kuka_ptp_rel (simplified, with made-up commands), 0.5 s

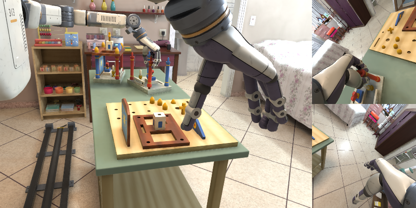R joints 5 110 -2 116 -89 51 -149, 484 -419 287, 0 0 -100, 100 0 0, 96, tips 15 -12 123, 21 106 124, 4 106 125, -13 107 122, -28 104 102. L joints 76 71 -79 75 105 -55 -33, 599 474 151, 0 0 -100, -87 50 0, 12, tips 16 -32 125, 24 -60 126, 7 -58 126, -10 -41 61, -22 -40 55. Torso joints 672. Base. Camera 294 -704 439, 26 89 -38, 96 -26 5

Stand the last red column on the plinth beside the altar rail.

L: PTP_REL {A1 -0.57, A2 -0.12, A3 -0.02, A4 -0.16, A5 0.10, A6 0.55, A7 -0.28}
L: GRIP(0.0)
